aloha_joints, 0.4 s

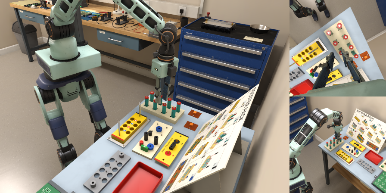R joints -2 44 31 90 -26 55 41, 532 212 957, -1 0 -100, -1 100 0, 30. Torso joints 402. Base. Camera 1076 -355 1488, -63 54 -56, 64 77 3
[-0.028, 0.760, 0.545, 1.568, -0.452, 0.954, 0.714, 0.21, 0.402, 0.000, 0.000, 0.000]

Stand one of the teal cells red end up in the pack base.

[-0.054, 0.790, 0.534, 1.542, -0.462, 0.940, 0.728, 0.21, 0.402, 0.000, 0.000, 0.000]
